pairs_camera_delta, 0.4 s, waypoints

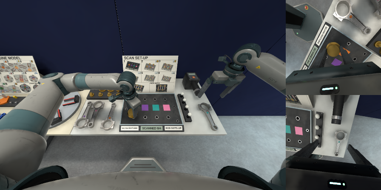R 417 2 583, 0 64 77, 100 0 0, 128. L -68 109 606, 0 64 77, -64 -59 49, 54. Base. Head 0 50. Camera 603, 0 -64 -77

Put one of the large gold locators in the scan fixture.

R: position x=-1 y=-1 z=+0 rotation rx=+0.1 ry=+0.0 rz=+0.0 | L: position x=+6 y=+13 z=+10 rotation rx=-0.2 ry=+0.1 rz=-0.1 grip=-10 | base forward=+0 left=+0 turn_left=+0.0 | head pan=-0.2 tilt=+0.0
